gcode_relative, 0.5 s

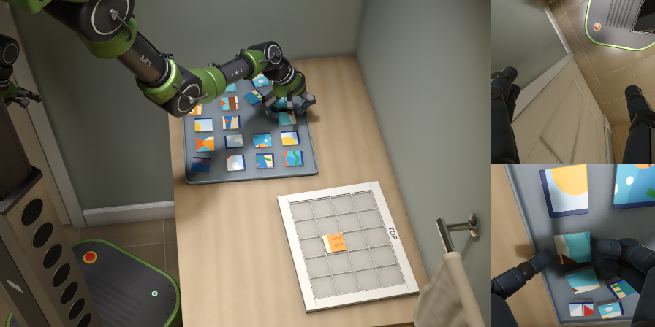R 592 -363 844, 0 0 -100, -57 82 0, 50, tips 0 -34 131, 12 33 132, -12 33 132. L 157 226 914, 21 1 -98, -98 -5 -21, 126, tips 0 75 145, 12 -74 147, -12 -74 147. Base. Camera -559 -908 2253, 53 31 -79, 51 -86 0

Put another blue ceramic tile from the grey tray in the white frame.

T1 G91 G1 X1.6 Y1.0 Z-2.4 A0.0 B0.0 C0.4 S50.4
